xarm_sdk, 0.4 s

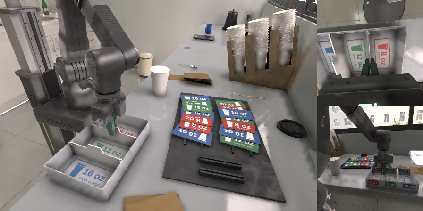R 375 -242 55, 0 0 -100, 6 100 0, 4. Base. Camera 630 -626 448, -22 80 -55, 96 29 4
arm.set_servo_cartesian([374.6, -241.6, 55.1, 179.9, -0.1, 176.6])
arm.set_gripper_position(29)
base.move(0.0, 0.0, 0.0)

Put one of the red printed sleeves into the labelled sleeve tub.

arm.set_servo_cartesian([374.5, -241.5, 55.2, 179.9, 0.0, 176.6])
arm.set_gripper_position(151)
base.move(0.0, -0.2, 0.0)
